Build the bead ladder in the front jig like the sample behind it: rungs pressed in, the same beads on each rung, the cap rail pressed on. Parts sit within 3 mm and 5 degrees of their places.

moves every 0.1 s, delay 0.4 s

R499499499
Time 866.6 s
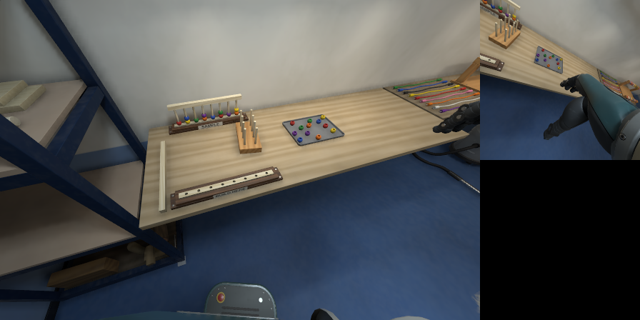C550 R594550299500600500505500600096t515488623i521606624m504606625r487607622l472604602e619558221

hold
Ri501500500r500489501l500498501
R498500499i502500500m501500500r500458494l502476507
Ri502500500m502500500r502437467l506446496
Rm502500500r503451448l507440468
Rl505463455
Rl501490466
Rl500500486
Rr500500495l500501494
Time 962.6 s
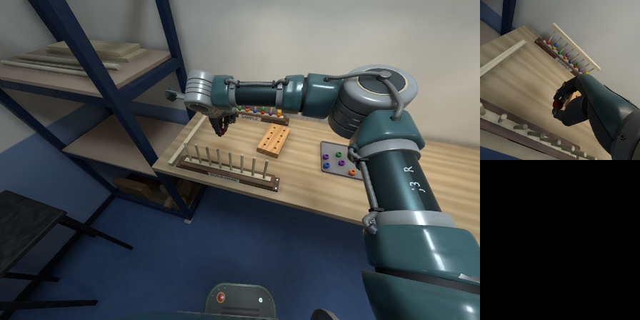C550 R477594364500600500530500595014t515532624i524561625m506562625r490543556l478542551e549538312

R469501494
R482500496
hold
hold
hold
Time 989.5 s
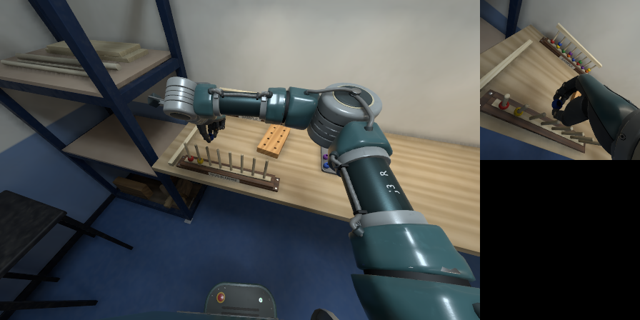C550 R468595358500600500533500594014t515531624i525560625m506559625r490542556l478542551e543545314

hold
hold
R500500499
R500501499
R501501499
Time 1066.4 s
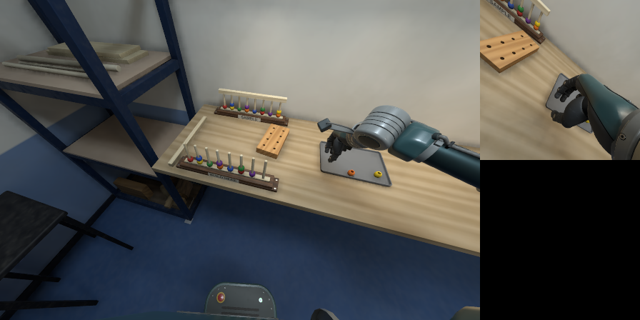C550 R580606343500600500531500595026t515526624i524567625m506567625r490540566l478540559e618555250

R539524501
R530519501
R520512500
R509505500500500500500
R502501499
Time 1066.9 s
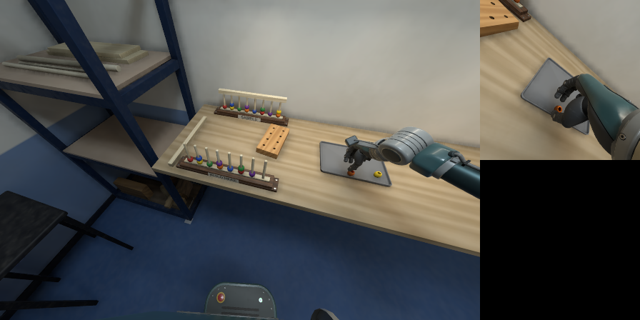C550 R601619344500600500531500595026t515526624i524567625m506567625r490540566l478540559e619557243

hold
hold
R499505500
R500511500
R500512501
R500509502e500498507
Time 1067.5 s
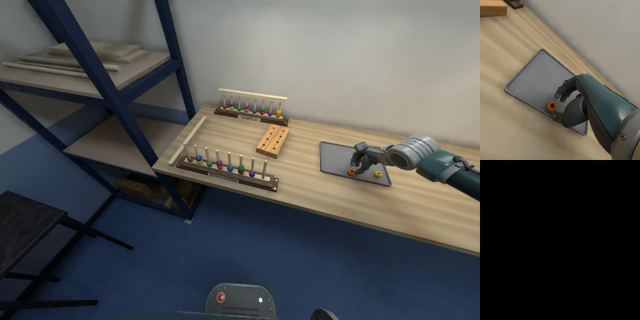C550 R609624344500600500531500595026t515526624i524567625m506567625r490540566l478540559e619558242

R501504508
R503500513
R502500510
R500500503
R498502497
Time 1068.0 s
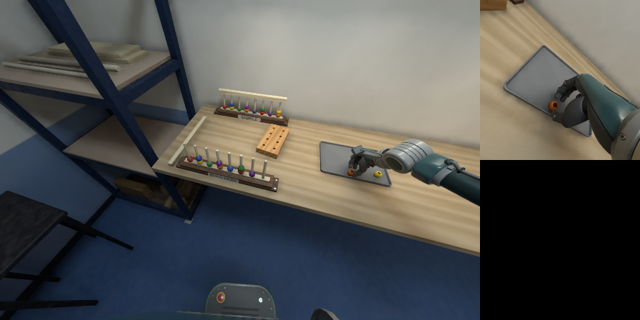C550 R610629345500600500531500595026t515526624i524567625m506567625r490540566l478540559e619558243

R497504494
R498505495
R499505497t500503500i500499500m500498500
R499503499t500505500i500497500m500495500
R498502499
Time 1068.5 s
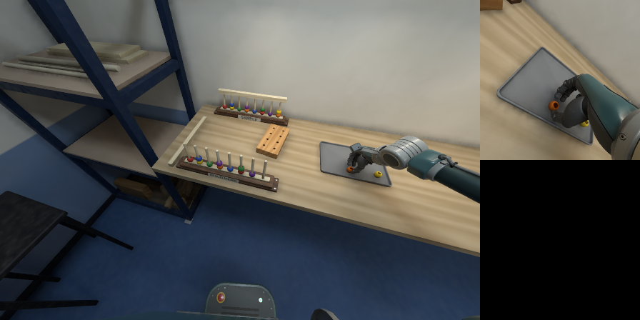C550 R611630348500600500531500595026t515526624i524567625m506567625r490540566l478540559e618558247

Rt500504500i500497500m500495500
Rt500504500i500497500m500495500
R499499499t500499500i500501500m500495500
Rt501500500i500501500m501500500
R499497499t501506499i499498500m500499499r500500499
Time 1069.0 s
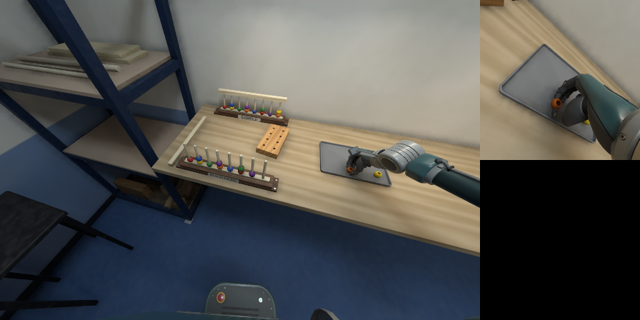C550 R610632347500600500531500595019t515530624i524565625m506563625r490540566l478540559e618559246

R499488499t501512497i499494499m500496498r500500497l500500498
R497478499t501515495i499492498m500494497l501500497
R484472497t501508497i499494498m500497498r500500497
R468471495t501508498i499493498m500497499r500500497l501501498
R458468494l500500498
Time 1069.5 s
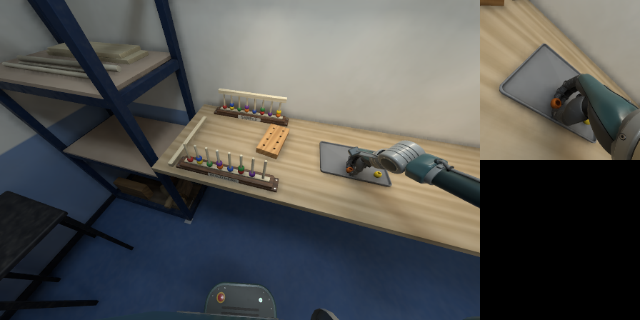C550 R610632347500600500531500595016t515531624i524565625m506560625r490541566l478540559e618559246

R454465494t501510497i499492498r500500497l500500498
R453464494t502512497m500497499l500500498
R452465494t502513496i498491498m500496499r500500497l500501498
R451468493l500501498
R449471493m499496498r499501498l500501498e493490522
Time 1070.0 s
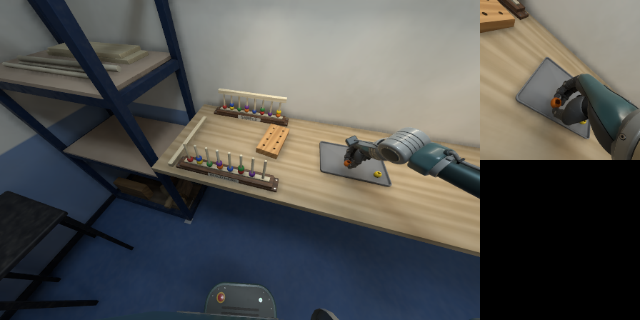C550 R599618346500600500531500595012t515534624i524564625m506557624r490540561l479540555e618557245

R447476493
R444481493
R442489493500500500500i499490497m500498499r500501499
R441495492
R441498492e476492542
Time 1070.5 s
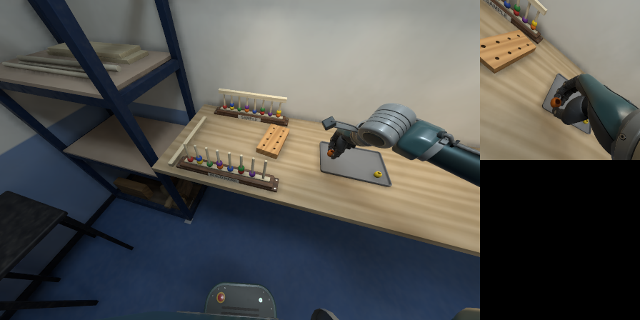C550 R574601343500600500531500595011t515534624i524565626m506557625r490541558l478541552e617553254

R442499492
R444500493r500501499
R449501493
R460500495
R472499496
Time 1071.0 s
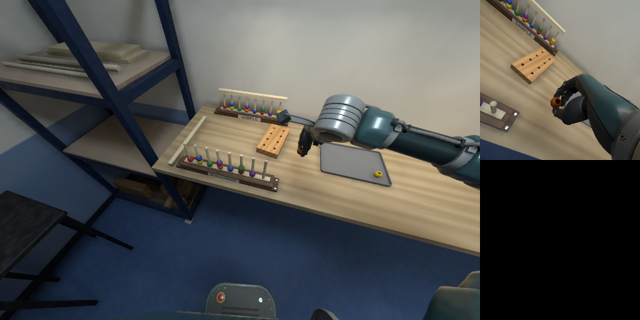C550 R545596340500600500531500595010t515535624i525565626m506556624r490542556l478541551e608549274

R486499497
Ri498489496m501499500
hold
R499500499
hold
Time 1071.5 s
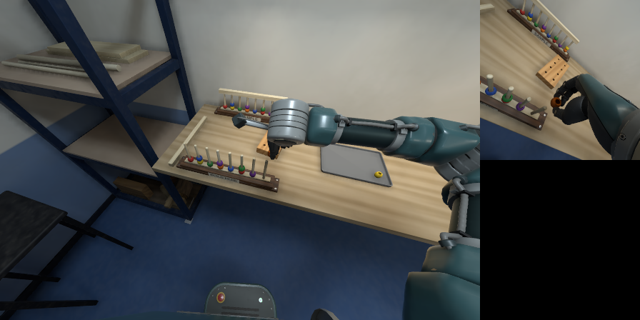C550 R522596338500600500531500595010t515535624i525565626m506556624r490543556l478541551e594548291

hold
hold
hold
R498500500
hold
